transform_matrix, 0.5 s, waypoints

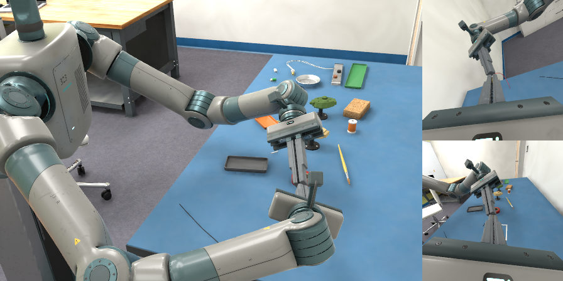R 698 -269 183, 9 93 -35, 95 -19 -27, 1. L 698 -226 181, 1 -93 -36, -90 15 -41, 3. Base. Camera 576 -1052 787, -8 85 -51, 100 6 -5
right matrix: 0.313 0.946 0.087 0.698 0.307 -0.188 0.933 -0.269 0.899 -0.265 -0.349 0.183; gripper: 0.001
left matrix: -0.441 -0.898 0.007 0.698 -0.330 0.155 -0.931 -0.226 0.835 -0.413 -0.365 0.181; gripper: 0.003
base: 0.000 0.000 0.000

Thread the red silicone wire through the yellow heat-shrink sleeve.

right matrix: 0.151 0.978 0.144 0.706 0.391 -0.192 0.900 -0.216 0.908 -0.080 -0.411 0.091; gripper: 0.005
left matrix: -0.205 -0.970 -0.128 0.713 -0.413 0.204 -0.888 -0.178 0.888 -0.129 -0.442 0.092; gripper: 0.005
